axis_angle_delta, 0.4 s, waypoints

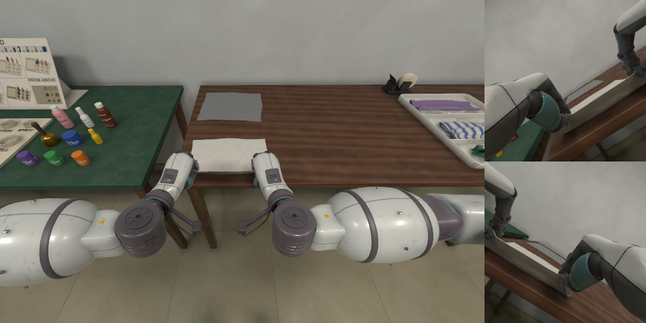R 607 -48 861, 66 9 -75, 74 8 66, 0, tips 22 49 153, 31 63 155, 7 61 155. L 606 155 861, 66 -6 -75, -75 7 -66, 0, tips 21 -46 153, 27 -61 154, 5 -58 153. Base. Head 0 49. Camera 233 0 1321, 66 0 -75, 0 -100 0

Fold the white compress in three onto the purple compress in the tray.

right position: 3.9 -0.1 4.1; rotation: 0.00 1.00 0.02 1.8; gripper: 0.0; thumb: 0.1 1.7 -0.6; index: -0.2 -1.2 -0.5; middle: 0.0 -0.5 -0.3
left position: 3.9 0.1 4.2; rotation: 0.34 0.94 0.02 1.3; thumb: 0.3 -2.3 -0.8; index: 0.2 1.7 -0.7; middle: 0.1 0.5 -0.2
base: 0.0 0.0 0.0
head: 0.1 -0.1
